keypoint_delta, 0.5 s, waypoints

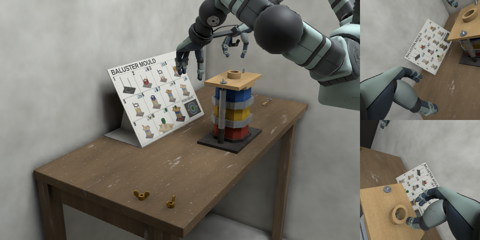R 195 280 1367, -4 100 -3, -98 -3 17, 39, tips 13 14 105, 20 65 105, 5 65 105, -8 34 55. L 32 275 1077, 0 100 1, 61 1 -79, 66, tips 13 0 105, 20 -78 106, 5 -78 106, -9 -34 55. Base. Camera 598, 0 36 93, 100 0 0

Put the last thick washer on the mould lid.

R592568659488500493508499522t500500500m500500499r500500500 L500500500503500497497500504t500500500i500500500m500500500r500500500 B500500500
